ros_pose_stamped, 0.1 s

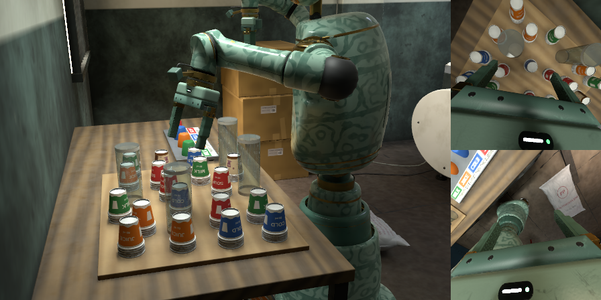R 350 -264 327, 0 0 -100, 0 -100 0, 110. L 347 562 214, 22 27 -94, 77 -64 -1, 110. Base. Camera 20 1527 519, 22 -92 -31, -97 -23 -2
right_pose: {position: {x: 0.3500, y: -0.2637, z: 0.3267}, orientation: {x: -1.000, y: 0.000, z: 0.001, w: 0.000}}
right_gripper: {position: 0.1100}
left_pose: {position: {x: 0.3473, y: 0.5621, z: 0.2138}, orientation: {x: -0.892, y: -0.417, z: -0.156, w: 0.076}}
left_gripper: {position: 0.1100}
base: {forward: 0.0000, left: 0.0000, turn_left: 0.000}

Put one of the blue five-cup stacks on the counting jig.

right_pose: {position: {x: 0.3498, y: -0.2635, z: 0.3267}, orientation: {x: -1.000, y: 0.000, z: 0.000, w: 0.000}}
left_pose: {position: {x: 0.3472, y: 0.5624, z: 0.2137}, orientation: {x: -0.892, y: -0.417, z: -0.157, w: 0.076}}
base: {forward: 0.0108, left: -0.0060, turn_left: -0.023}
